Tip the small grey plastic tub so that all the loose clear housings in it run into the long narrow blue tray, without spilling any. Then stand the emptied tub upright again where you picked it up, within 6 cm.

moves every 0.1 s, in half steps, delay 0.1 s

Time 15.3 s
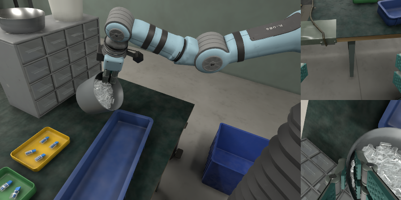C537 R473587390479589542509544411010e544549368 L532589211432561539550500587120e623571213

R512506495507502519500
R521512494510500525500
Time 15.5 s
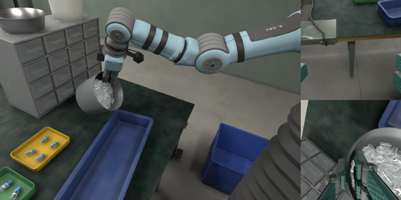C537 R473587390477588542507545411010e545551368 L532589211432561539550500587120e623571213

R525518493511500530500
R526524491511500530500
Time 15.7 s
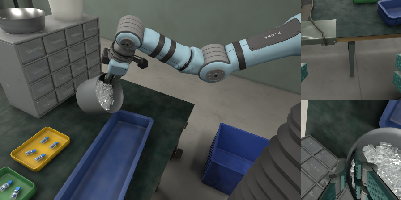C537 R475589389468583546502549413010e550559370 L532589211432561539550500587120e623571213

R526526491512500529500
R525524490512500529500
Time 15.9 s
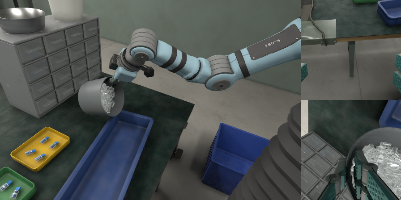C537 R478591388459577549496552415010e557567372 L532589211432561540550500587120e623571213

R525518490510500528500
R522514490509500523500
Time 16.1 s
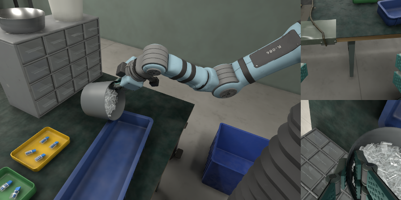C537 R480594387450569553490556418010e564573373 L532589211432561539550500587120e623571213

R521510491509500521500
R517506493506500518500
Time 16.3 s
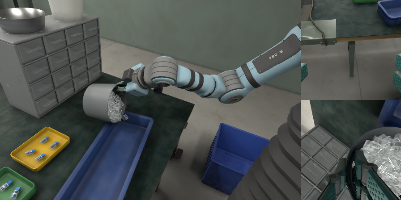C537 R483596386444562555484557420010e570577372 L532589211432561539550500587120e623571213

R515504492506500518500
R512502489507498517500
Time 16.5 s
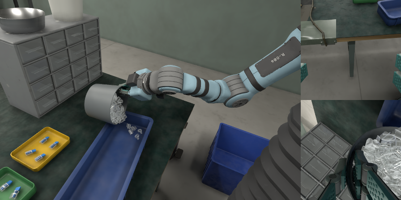C537 R485596386440556556480558421010e574580372 L532589211432561539550500587120e623571213

R511500488505498515500
R509500484504498514500
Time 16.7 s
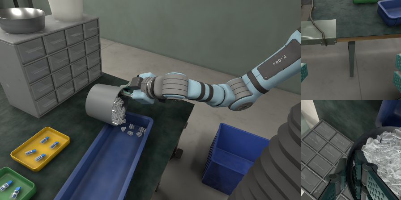C537 R486597385436551558477559423010e578582371 L532589211432561539550500587120e623571213

R509502481504496514500
R506502481504496514500
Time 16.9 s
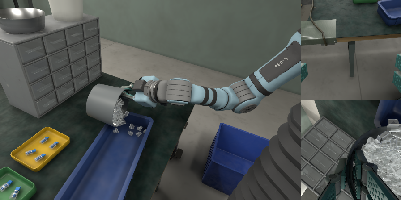C537 R487597383433547558474559423010e581583370 L532589211432561539550500587120e623571213

R504502480504496511500
R503500476504494511500
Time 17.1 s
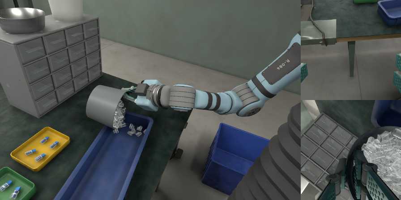C537 R487597381430542558472559424010e583585368 L532589211432561539550500587120e623571213

R501500472504492511500
R498502469502492510500
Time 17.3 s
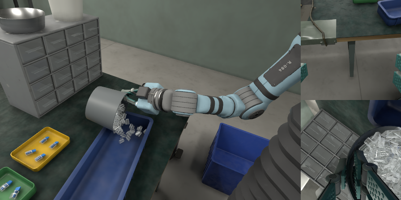C537 R488597379427538557472559424010e585586366 L532589211432561539550500587120e623571213

R496502468502492510500
R496502465501492508500
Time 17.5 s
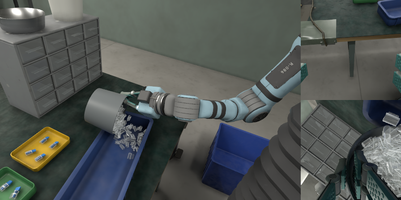C537 R487598375425535556472559424010e587587363 L532589211432561539550500587120e623571213

R495502464501492508500
R495500464501490508500
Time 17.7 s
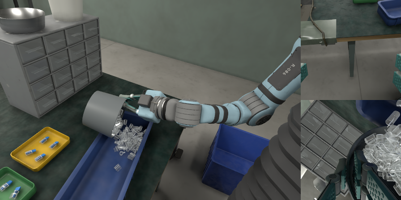C537 R487598372422532554472559424010e588587361 L532589211432561539550500587120e623571213

R495502464502490507500
R494502461501490508500
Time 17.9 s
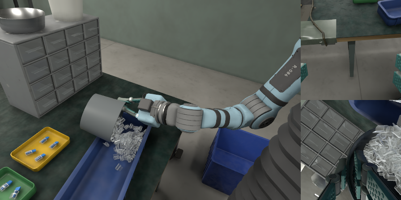C537 R486598368419529551472558424010e589587358 L532589211432561539550500587120e623571213

R494502461501490508500
R495502464501490508500
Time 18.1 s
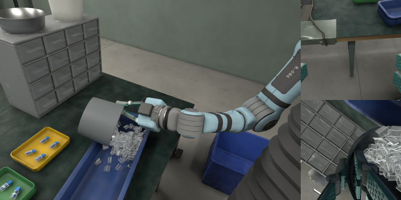C537 R485598363417527549473558423010e590588355 L532589211431561539550500587120e623571213

R495502464501490508500
R495502464499490507500
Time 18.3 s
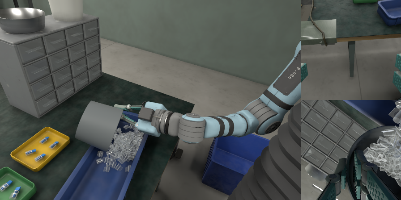C537 R485599359414524546474558423010e591588353 L532589211431561539550500587120e623571213

R495502464499490507500
R495504464501490508500
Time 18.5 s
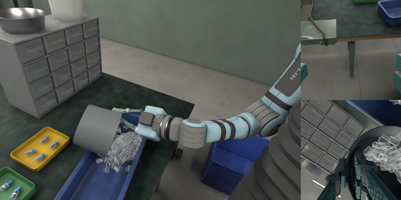C537 R484599355412521543475557422010e591588351 L532589211431561539550500587120e623571213

R493504462501490508500
R493504462500490506500
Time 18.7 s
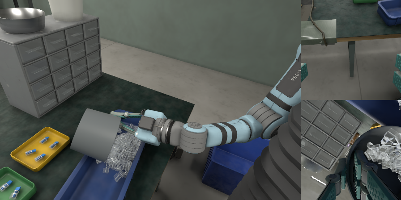C537 R483599351410518540476557421010e591588349 L532589211431561539550500587120e623571213

R495504464500490506500
R496506465501490508500
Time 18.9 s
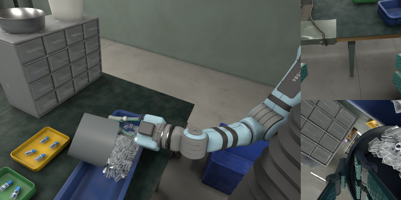C537 R482600347409516537477556420010e591587347 L532589211431561539550500587120e623571213

R496506465501490508500
R495504464499490507500
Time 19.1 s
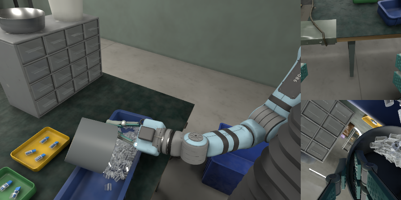C537 R482601343407513534478556420010e591587345 L532589211431561539550500587120e623571213

R495504464499490507500
R495502464499490507500
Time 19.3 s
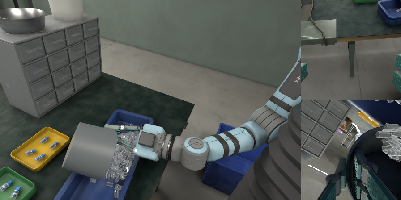C537 R481601339406510531479555419010e591587344 L532589211431561539550500587120e623571213

R493500465499490507500
R493498465499490507500
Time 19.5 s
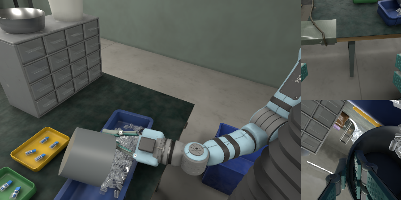C537 R481601335404508528481555419009e591586342 L532589211431561539550500587120e623571213

R495494466499490507500
R495492466498490509500
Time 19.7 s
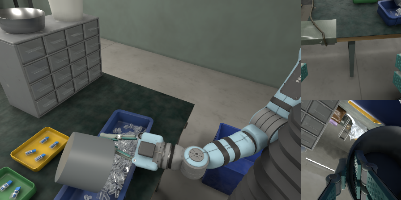C537 R480601332403505525482554418009e590586341 L532589211431561539550500587120e623571213

R496492468498490509500
R497490470498490509500
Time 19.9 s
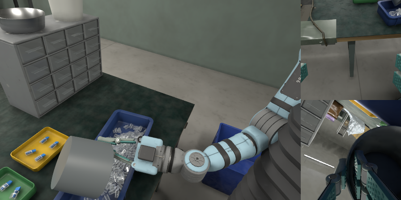C537 R479600328402502521483553417009e589585339 L532589211431561539550500587120e623571213

R497490470499492510500
R500490476498494511500
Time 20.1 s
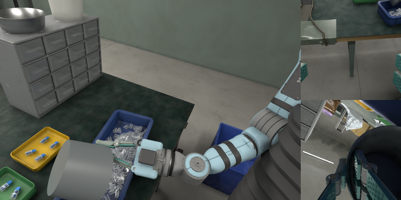C537 R479599324402499518484552416009e589585339 L532589211431561539550500587120e623571213

R503492484498494511500
R502496494499496507500
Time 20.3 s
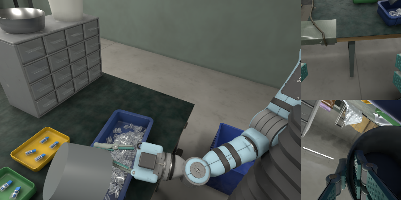C537 R479598322401495516484551415009e588584337 L532589211431561539550500587120e623571213

hold
hold
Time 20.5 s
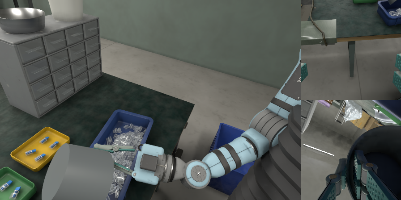C537 R479598321401492514484550415009e588584337 L532589211431561539550500587120e623571213

hold
R501490520505502497500
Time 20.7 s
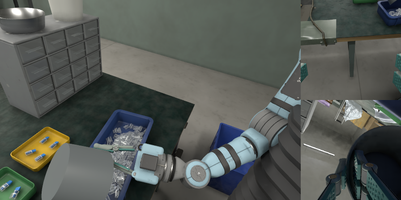C537 R479598321401492514484550415009e588584337 L532589211431561539550500587120e623571213

R503482540512506495500
R505476552517506493500
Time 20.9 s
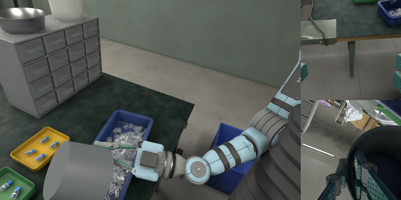C537 R479597323401494515484553416009e588585338 L532589210432561539550500587120e623571213

R504476559518508492500
R504476559518508492500
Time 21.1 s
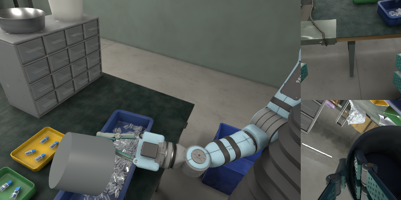C537 R480594329401496516485559420009e591586342 L532589211432561540550500587120e623571213

R504476562519508490500
R506478566522508487500
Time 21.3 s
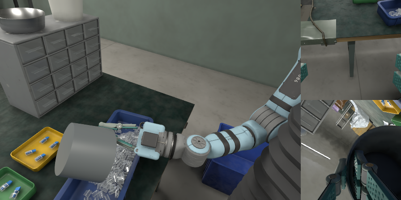C537 R480592336402498518485565425009e592587345 L532589211431561540550500587120e623571213

R508482568522508487500
R509482574524510484500
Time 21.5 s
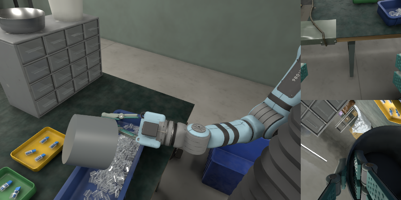C537 R481590343402502520487571431009e593588350 L532589211431561540550500587120e623571213

R511484581527510481500
R515484593529508475500
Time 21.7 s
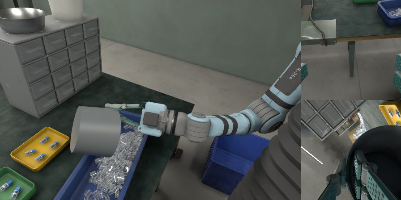C537 R482588351403507523490578438009e594589356 L532589211431561540550500587120e623571213

R517484602535508469500
R519484604539508465500
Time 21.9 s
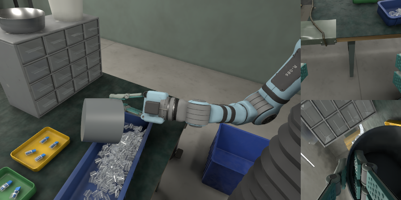C537 R483587361404514526498585448009e594588365 L532589211431561540550500587120e623571213

R521484603540508460500
R522486596538504459500
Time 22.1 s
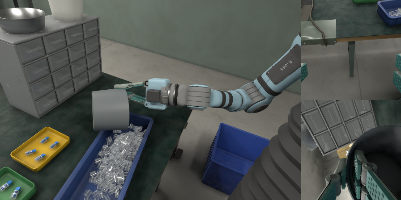C537 R486585371407523530510591461009e593586376 L532589211431561540550500587120e623571213

R522484591537502458500
R520482584535500456500
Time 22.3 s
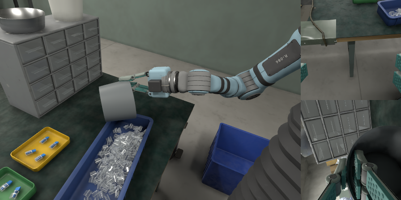C537 R488584381411532533524593474009e591582387 L532589211431561540550500587120e623571213

R520482578534498455500
R521484571534494455500
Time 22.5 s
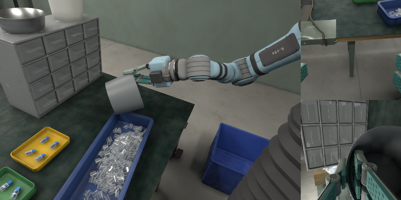C537 R490582389417542537539591486009e588575398 L532589211431561540550500587120e623571213

R522486567532490454500
R521492561531488455500
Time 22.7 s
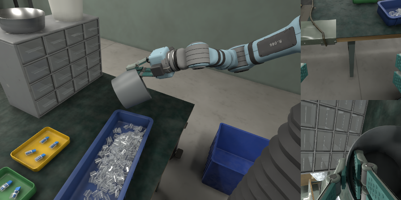C537 R493581396423550539554584499009e585567406 L532589211431561540550500587120e623571213

R522498557529486454500
R522504551529484454500
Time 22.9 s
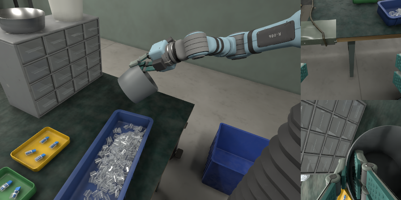C537 R495580402430558541567573511009e583558413 L532589211431561539550500587120e623571213

R522510545528484456500
R523516541527480457500
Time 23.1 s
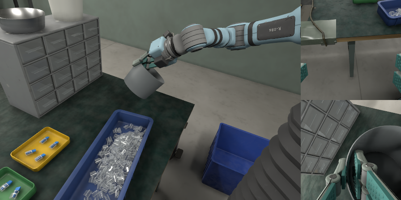C537 R497581407437565543577559523009e582551417 L532589211431561539550500587120e623571213

R524520537527478457500
R528526532525476456500
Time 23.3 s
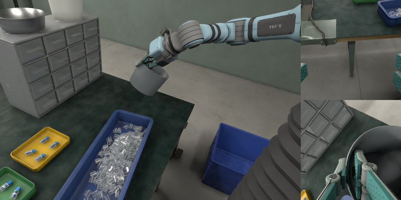C537 R500583411444570545583544535009e582547419 L532589211431561539550500587120e623571213

R529532528524474457500
R529540525523472459500
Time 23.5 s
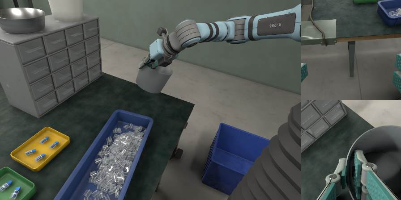C537 R503587414452574547585526546009e581546419 L532589211431561539550500587120e623571213

R528550522521474460500
R522570517518478468500
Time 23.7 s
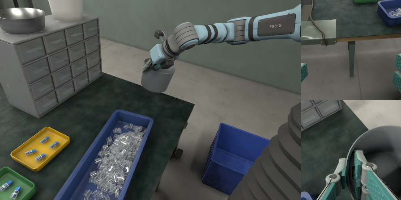C537 R506591417458577548582509557009e582547419 L532589211431561539550500587120e623571213

R515588510511486478500
R509580502506494490500
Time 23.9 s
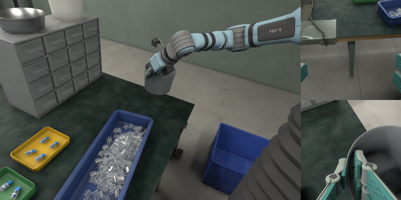C537 R508600419463578550578496563009e583552417 L532589211431561539550500587120e623571213

R506564500
R501546498
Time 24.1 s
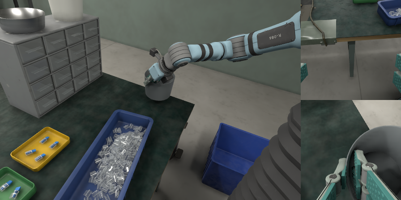C537 R508608419465579551576493564009e584559412 L532589211432561539550500587120e623571213

R501534498
R501522498
